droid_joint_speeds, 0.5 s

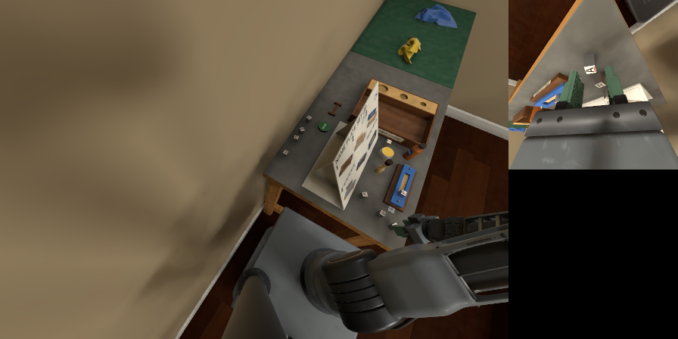R joints 41 41 121 36 24 50, 363 -204 68, 13 20 -97, -83 56 1, 38. Torso joints 585. Base. Head 31 65. Camera -8 198 791, 36 22 -90, 52 -86 0

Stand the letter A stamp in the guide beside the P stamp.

[0.00, 0.22, -0.10, 0.18, -0.09, -0.19, 0.87, 0.000, 0.000, 0.000, 0.000, 0.00, 0.00]
